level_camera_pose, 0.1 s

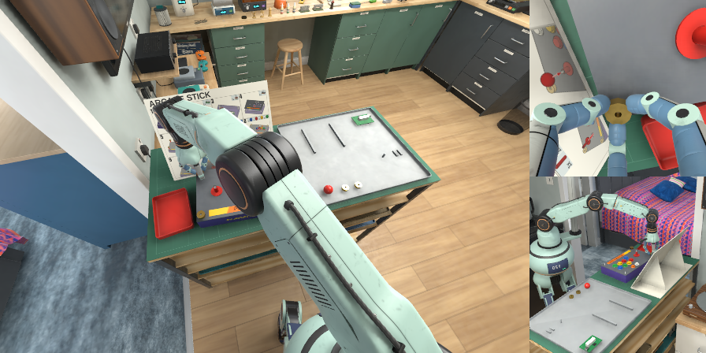R -234 596 426, 0 100 -1, -53 0 -85, 19, tips 0 -17 146, 15 9 146, -16 9 145. Base. Camera 673, 0 83 56, 100 0 0
R441649357500600499447500415019t500500500i500500500m500500500 B500500500

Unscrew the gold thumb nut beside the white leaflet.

R441649357499600500493500400006t500501500i499499500m501499500
